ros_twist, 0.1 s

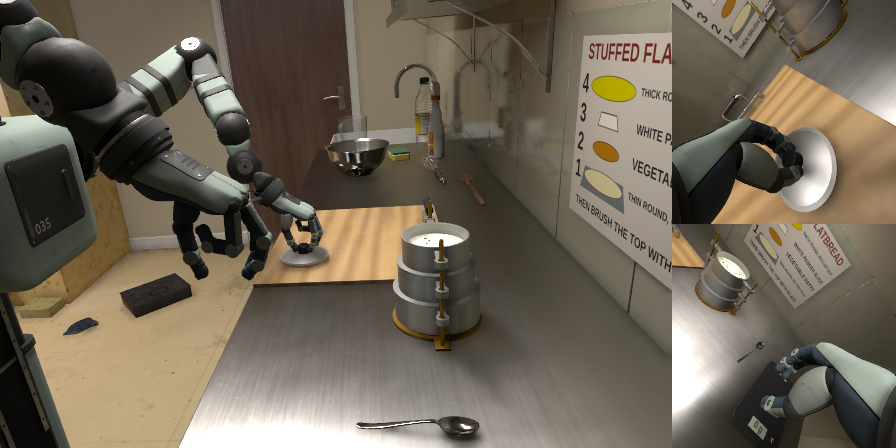R 474 -268 233, 0 0 -100, 100 0 0, 34, tips 12 16 105, 20 62 105, 6 63 105, -8 34 55. L 467 237 38, 1 0 -100, -100 -3 -1, 18, tips 13 -25 104, 20 -55 105, 5 -55 105, -8 -34 54. Base. Camera 617 -674 418, -8 94 -35, 99 5 -9

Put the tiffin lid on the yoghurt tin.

right_twist: {linear: {x: 0.000, y: 0.000, z: 0.000}, angular: {x: 0.00, y: 0.00, z: 0.00}}
right_gripper: {position: 0.033}
right_thumb: {thumb_x: 0.000, thumb_y: 0.000, thumb_z: 0.000}
right_index: {index_x: 0.000, index_y: 0.000, index_z: 0.000}
right_middle: {middle_x: 0.000, middle_y: 0.000, middle_z: 0.000}
right_ring: {ring_x: 0.000, ring_y: 0.000, ring_z: 0.000}
left_twist: {linear: {x: 0.001, y: -0.001, z: 0.056}, angular: {x: 0.00, y: 0.00, z: 0.00}}
left_gripper: {position: 0.002}
left_thumb: {thumb_x: 0.000, thumb_y: 0.000, thumb_z: 0.000}
left_index: {index_x: 0.000, index_y: 0.000, index_z: 0.000}
left_middle: {middle_x: 0.000, middle_y: 0.000, middle_z: 0.000}
left_ring: {ring_x: 0.000, ring_y: 0.000, ring_z: 0.000}
cmd_vel: {linear: {x: 0.000, y: 0.000}, angular: {z: 0.00}}
